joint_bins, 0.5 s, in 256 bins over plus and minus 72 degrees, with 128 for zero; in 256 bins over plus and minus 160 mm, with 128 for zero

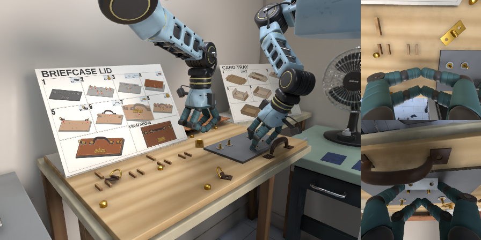R joints 77 -8 -139 116 -144 83 -117, 258 -18 50, 49 -4 -87, 9 100 0, 60, tips 18 -37 131, 19 39 131, -19 7 131, -19 -5 131. L joints 67 53 -104 122 -120 71 -14, 333 169 94, 0 0 -100, 0 -100 0, 0, tips 19 7 108, 19 -7 108, -19 -7 108, -19 7 108. Torso joints 836. Base. Camera -135 660 314, 72 -64 -26, -67 -75 -1

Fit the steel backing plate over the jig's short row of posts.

128 128 128 128 128 128 128 103 128 128 128 128 128 128 128 128 128 128 128 128 128 128 128 128 128 128 128 0 128 126 127 128 131 126 128 130 126 128 125 126 128 128 128 128
